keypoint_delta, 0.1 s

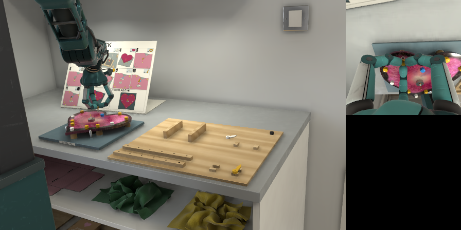R -309 400 1329, 0 100 0, 48 0 -88, 9, tips 0 -12 136, 11 6 136, -11 6 136. Base. Camera 1314, -2 32 95, 100 7 0

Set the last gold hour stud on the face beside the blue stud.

R501502500503501492495501507t500501499i498498498m502498498 B500500500
